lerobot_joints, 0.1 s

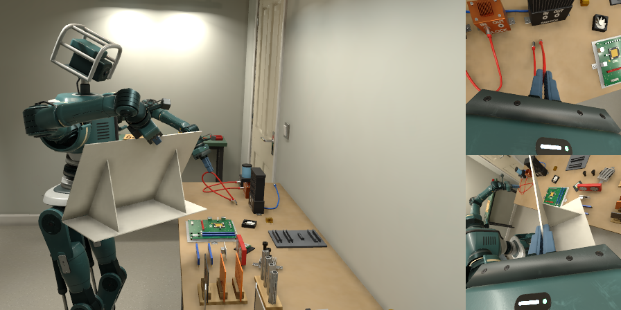R joints 130 70 -119 66 -29 97 -38, 460 -405 466, 12 78 -61, 70 -50 -51, 3. L joints 73 83 -89 111 -112 47 27, 471 391 169, 50 -9 -86, -16 -99 1, 6. Torso joints 490. Base. Camera 890 -1702 740, -14 96 -23, 99 16 5
{"right_j1.pos": 130.5, "right_j2.pos": 70.0, "right_j3.pos": -118.7, "right_j4.pos": 65.7, "right_j5.pos": -29.1, "right_j6.pos": 97.2, "right_j7.pos": -37.9, "right_grip.pos": 2, "left_j1.pos": 72.6, "left_j2.pos": 82.9, "left_j3.pos": -89.4, "left_j4.pos": 111.3, "left_j5.pos": -111.7, "left_j6.pos": 47.0, "left_j7.pos": 26.9, "left_grip.pos": 5, "t1.pos": 489.6, "forward.pos": 0.0, "left.pos": 0.0, "turn_left.pos": 0.0}

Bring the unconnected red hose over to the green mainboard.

{"right_j1.pos": 130.5, "right_j2.pos": 69.9, "right_j3.pos": -118.7, "right_j4.pos": 65.6, "right_j5.pos": -28.9, "right_j6.pos": 97.4, "right_j7.pos": -37.7, "right_grip.pos": 0, "left_j1.pos": 73.6, "left_j2.pos": 80.2, "left_j3.pos": -98.3, "left_j4.pos": 114.2, "left_j5.pos": -120.8, "left_j6.pos": 44.8, "left_j7.pos": 37.3, "left_grip.pos": 5, "t1.pos": 489.8, "forward.pos": 0.1, "left.pos": -0.1, "turn_left.pos": 0.0}
